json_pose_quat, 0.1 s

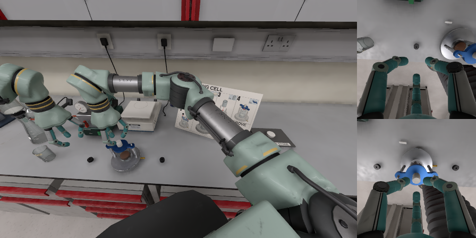R 512 70 171, 0 0 -100, -80 -60 0, 34, tips 0 -24 147, 21 12 147, -22 13 146. L 578 236 178, 0 0 -100, 11 -99 0, 42, tips 0 30 147, 25 -14 147, -25 -15 147. Base. Head -24 40. Camera 105 -33 551, 70 -31 -65, -41 -91 0
{"right": {"position": [0.512, 0.070, 0.171], "rotation": [0.000, -0.894, 0.448, 0.001], "gripper": 0.034, "thumb": [0.000, -0.024, 0.147], "index": [0.021, 0.012, 0.147], "middle": [-0.022, 0.013, 0.146]}, "left": {"position": [0.578, 0.236, 0.178], "rotation": [0.001, 0.998, 0.057, 0.000], "gripper": 0.042, "thumb": [0.000, 0.030, 0.147], "index": [0.025, -0.014, 0.147], "middle": [-0.025, -0.015, 0.147]}, "base": [0.000, 0.000, 0.000], "head": [-0.419, 0.697]}

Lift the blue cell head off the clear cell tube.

{"right": {"position": [0.513, 0.070, 0.146], "gripper": 0.026, "thumb": [0.000, -0.020, 0.145], "index": [0.015, 0.009, 0.145], "middle": [-0.017, 0.010, 0.144]}, "left": {"position": [0.579, 0.236, 0.177], "gripper": 0.074, "thumb": [0.000, 0.045, 0.147], "index": [0.039, -0.023, 0.147], "middle": [-0.039, -0.023, 0.147]}}
